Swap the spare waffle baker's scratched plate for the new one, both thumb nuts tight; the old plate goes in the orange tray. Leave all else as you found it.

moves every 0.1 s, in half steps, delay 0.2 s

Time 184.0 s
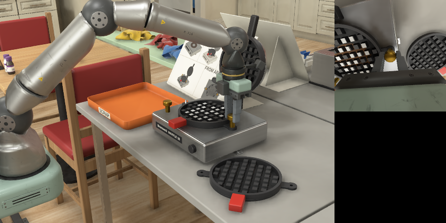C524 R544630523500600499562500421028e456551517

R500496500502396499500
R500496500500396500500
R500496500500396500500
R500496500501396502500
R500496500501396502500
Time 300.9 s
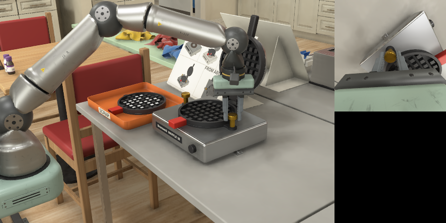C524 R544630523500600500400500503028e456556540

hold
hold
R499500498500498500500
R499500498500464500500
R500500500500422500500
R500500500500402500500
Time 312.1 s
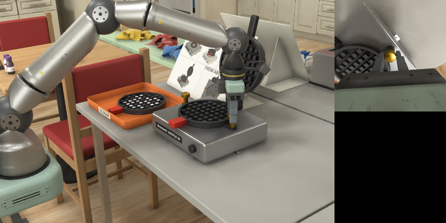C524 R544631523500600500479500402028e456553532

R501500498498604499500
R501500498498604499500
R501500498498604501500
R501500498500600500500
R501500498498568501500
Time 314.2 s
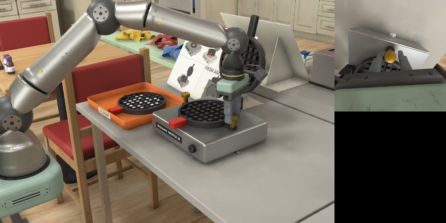C524 R544631523500600500459500409039e456553532

R499500498500398500500
R500500500500398500500
R500500500500396500500
R500500500500396500500
R500500500500396500500
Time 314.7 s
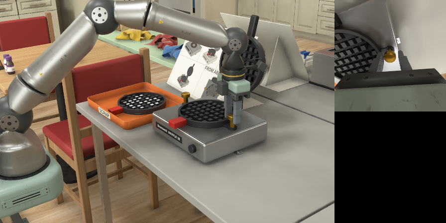C524 R544631523500600500554500416039e456551525

R500500500500396500500
R500500500500396500500e500498485
R500500500500396500500
R501500502500398500500
R500500500500398500500
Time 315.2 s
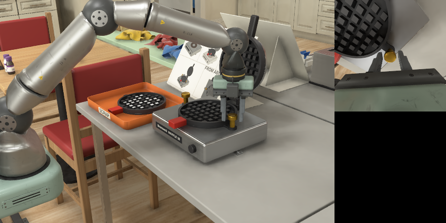C524 R544631523500600500600500509039e456551520

R500500500500396500500
R500500500500396500500
R500500500500400500500
R500500500500432500500
R500500500500474500500
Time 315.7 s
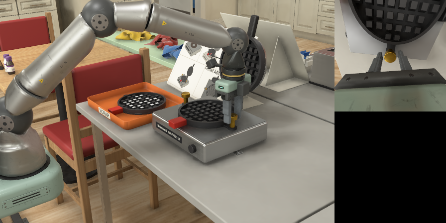C524 R544631523500600500556501583039e457551513

hold
R500500500502500499461
hold
hold
hold
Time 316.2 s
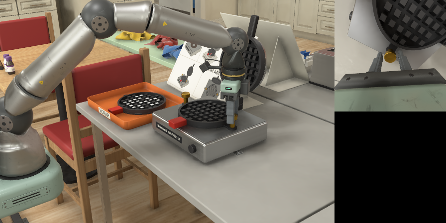C524 R544631523500600500537500593028e457551512

R500500500500504500500
R500500500500536500500
R500500500500578500500
R500500500500598500500
R500500500500602500500
R500500500500604500500
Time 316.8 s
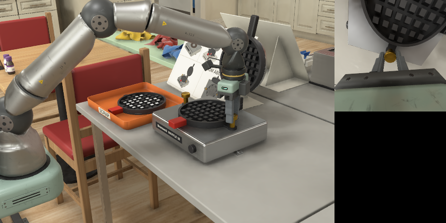C524 R544631523500600500570500572028e456551515

R500500500500604500500
R500500500500604500500
R500500500500604500500
R500500500498604501500
R500500500498604501500
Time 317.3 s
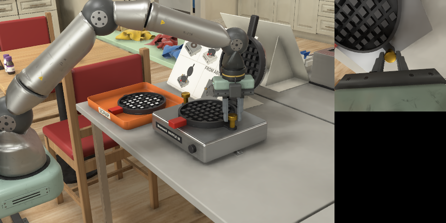C524 R544631523500600500598500481028e456551521

R500500500500604500500e500506529
R500500500500604500500
R500500500500604500500
R500500500500604500500
R500500500500602500500
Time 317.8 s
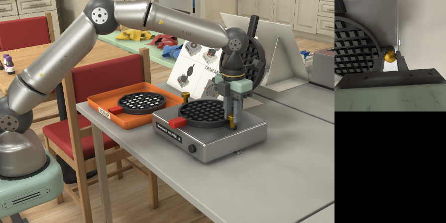C524 R544631523500600500538500407028e456552528

R502500499500604500500
R502500499500604500500
R502500499500604500500
R500500500500604500500
R500500500500604500500
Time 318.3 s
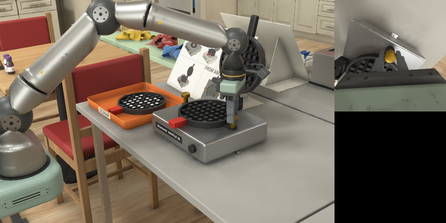C524 R544631523500600500443500418028e456554534

R500500500498604501500
R501500498498600501500e502514529
R499500498500568500500
R500500500500526500500
hold
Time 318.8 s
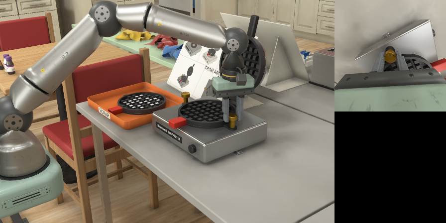C524 R544631523500600500400500501028e456556540

hold
R499500498498500501511
hold
R500500500500500500500
hold
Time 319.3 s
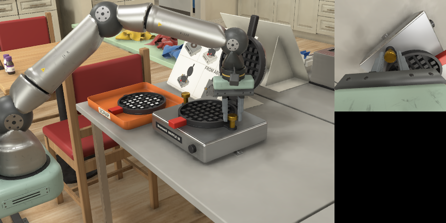C524 R544631523500600500400500504039e457557540

R500500500500484500500
R500500500500442500500
R500500500500410500500
R500500500500398500500
R499500498500396500500
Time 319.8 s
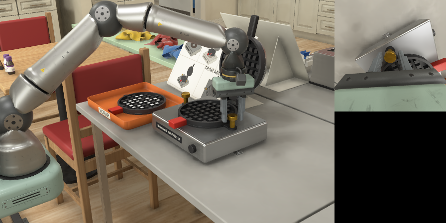C524 R544631523500600500410500457039e456555538

R500500500500396500500
R500498500500396500500
R500498500500396500500
R500500500500396500500
R500500500500396500500e501498483
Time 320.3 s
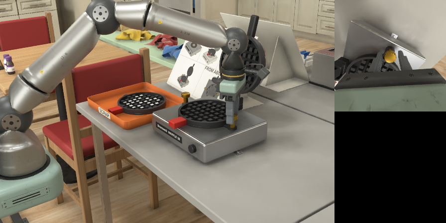C524 R544631523500600500478500403039e456552531

R500500500500398500500
R500500500500398500500
R500500500500396500500
R500500500500396500500
R500500500500396500500
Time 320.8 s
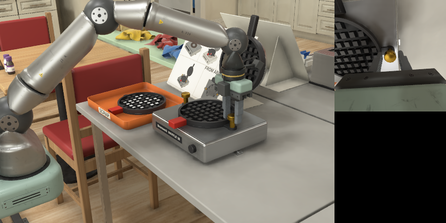C524 R544631523500600500576500435039e456551525

R500500500500396500500
R500500500500396500500
R500500500500398500500
R500500500500398500500
R500500500500396500500
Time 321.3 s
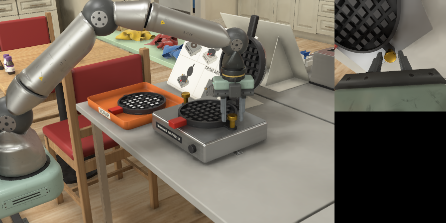C524 R544631523500600500598500518039e456551518

R500500500500396500500
R500500500500396500500
R500500500500412500500
R500500500500454500500
R501500502500488500500
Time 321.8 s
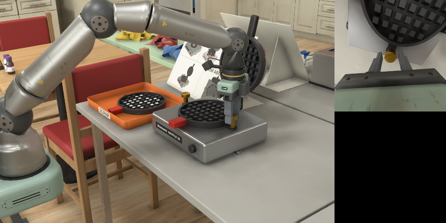C524 R544631523500600500539500592039e457551512

hold
R500500500500500500461
hold
hold
hold
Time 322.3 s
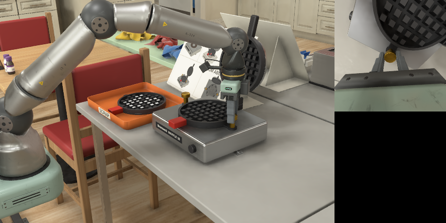C524 R544631523500600500537500593028e457551512

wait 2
R500500500500544500500
R500500500500588500500
R500500500500602500500e498496530
R500500500500604500500
R500500500500604500500
R500500500499604498500
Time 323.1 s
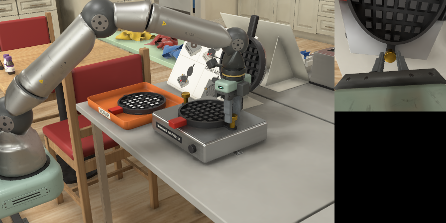C524 R544631523500600500584500554028e457551517

R500500500499604498500
R500500500500602500500
R500500500500602500500
R500500500498604501500
R500500500498604501500
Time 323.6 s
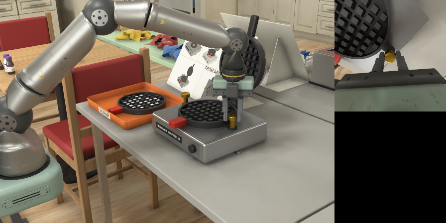C524 R544631523500600500591500459028e456551523

R500500500500604500500
R500500500499602498500
R500500500498602501500
R500500500498604501500
R500500500498604501500
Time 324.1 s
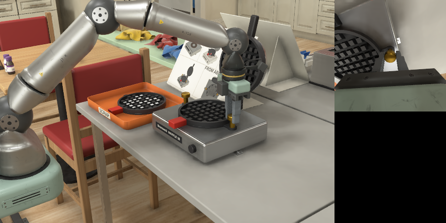C524 R544631523500600500516500401028e456552529

R500500500498604501500e501512531
R500500500498604501500
R500500500498602501500
R500500500498600501500
R500500500498588501500
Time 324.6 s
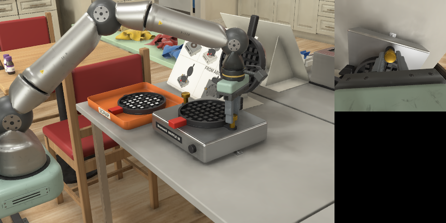C524 R544631523500600501427500432028e456554536

R502500499500572500500
R502500499500554500500
R500500500500540500500
R500500500499528498500
R500500500499520498500
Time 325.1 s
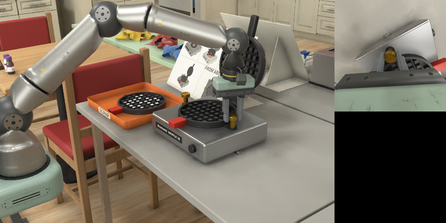C524 R544631523499600500400499491028e457556539

hold
hold
R500500500500504500518
hold
hold
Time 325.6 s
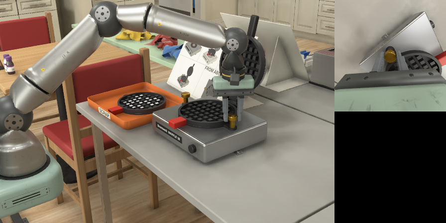C524 R544631523500600500400500502028e456556540

hold
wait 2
R500494500
R500486500500500500505
R499472498
R496460499500496500504
